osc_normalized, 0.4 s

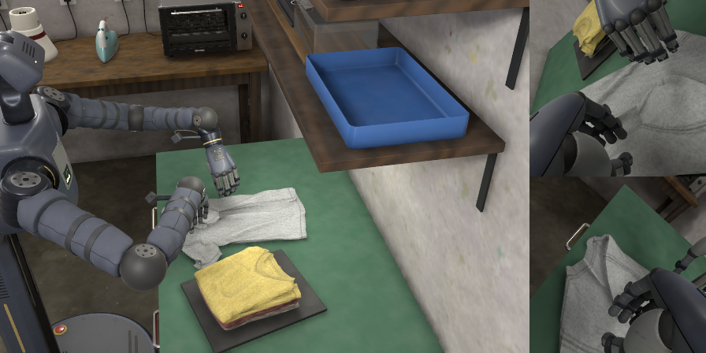R 428 -55 854, 0 0 -100, 8 100 0, 19, tips 15 30 124, 21 64 125, 4 64 125, -13 65 122, -28 66 109. L 534 81 865, 5 1 -100, -20 98 0, 17, tips 16 -34 123, 21 -64 125, 4 -67 125, -12 -69 121, -28 -71 109. Base. Camera 387 -1309 1856, 17 81 -56, 98 -22 -2

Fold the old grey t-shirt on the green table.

[-0.039, -0.009, -0.061, 0.000, 0.000, 0.000, 0.59, 0.000, 0.000, 0.000, 0.000, 0.000, 0.000, 0.000, 0.000, 0.000, 0.000, 0.000, 0.000, 0.000, 0.000, 0.000, -0.367, 0.016, -0.074, -0.012, 0.051, -0.033, 0.43, -0.004, 0.047, 0.011, 0.000, -0.027, 0.006, 0.000, -0.009, 0.006, 0.000, 0.000, 0.000, 0.000, 0.000, 0.000, 0.000, 0.000, 0.000]
